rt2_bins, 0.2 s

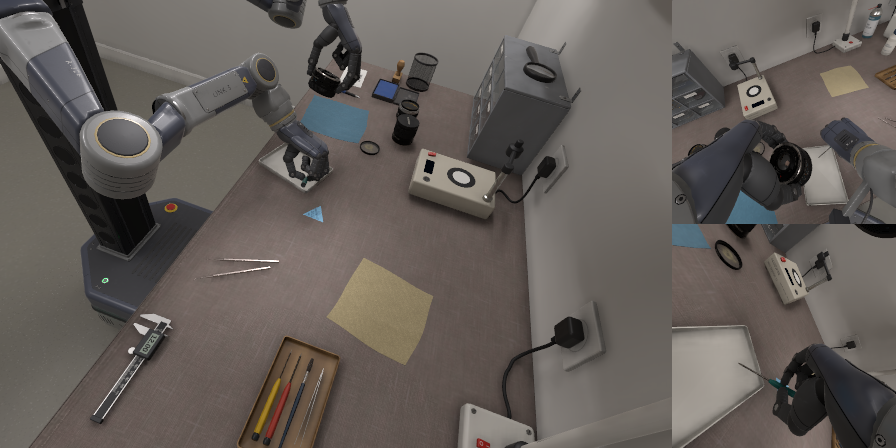R 527 -39 45, 13 -33 -93, 96 26 4, 0, tips 18 35 107, 19 54 109, 7 45 64, -10 43 57, -22 42 52. L 497 111 212, -23 -35 -91, -97 1 24, 54, tips 15 -12 124, 24 -82 126, 6 -80 125, -10 -43 56, -22 -41 51. Camera 685 -605 596, -8 65 -75, 94 30 16

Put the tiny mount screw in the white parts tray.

0 128 128 127 128 128 128 255 128 128 128 128 128 128 128 128 128 128 128 128 128 128 128 128 128 128 128 128 128 151 128 128 128 128 128 128 128 128 128 128 128 128 128 128 128
